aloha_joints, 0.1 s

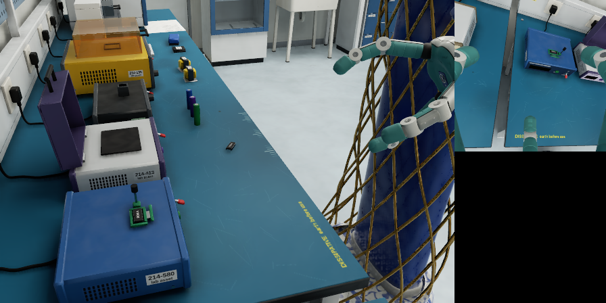R joints -45 31 -30 -3 -55 -35 -150, 446 532 1124, 87 -16 -47, -25 -96 -14, 120, tips 0 -68 146, 59 34 147, -59 34 147. Torso joints 668. Camera 729 915 1328, -22 -84 -50, -97 26 -1
[-0.781, 0.539, -0.518, -0.050, -0.954, -0.613, -2.620, 0.84, 0.000, -0.068, 0.146, 0.059, 0.034, 0.147, -0.059, 0.034, 0.147, 0.668]

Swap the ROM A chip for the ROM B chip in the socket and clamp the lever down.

[-0.610, 0.511, -0.602, -0.005, -0.987, -0.619, -2.444, 0.72, 0.000, -0.063, 0.147, 0.048, 0.028, 0.147, -0.048, 0.028, 0.147, 0.668]
